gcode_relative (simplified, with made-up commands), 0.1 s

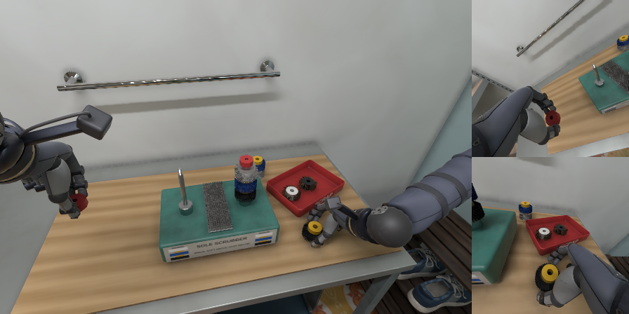R 468 -51 29, 20 38 -90, 88 -48 0, 65, tips 15 7 125, 24 86 125, 6 87 125, -10 40 66, -21 39 59. L 467 430 284, 0 0 -100, -100 -6 0, 25, tips 15 -26 124, 23 -66 126, 6 -66 125, -10 -43 56, -22 -42 51. Base. Camera 131 268 576, 77 -23 -60, -29 -96 0

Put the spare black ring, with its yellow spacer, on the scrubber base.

T1 G91 G1 X0.0 Y0.0 Z0.0 A0.0 B0.0 C0.0 S55.2
T1 M100 (thumb) -0.1 8.8 0.1
T1 M100 (index) 0.0 -8.2 0.0
T1 M100 (middle) 1.0 -8.2 0.0
T2 G91 G1 X0.0 Y0.0 Z0.0 A0.0 B0.0 C0.0 S10.1
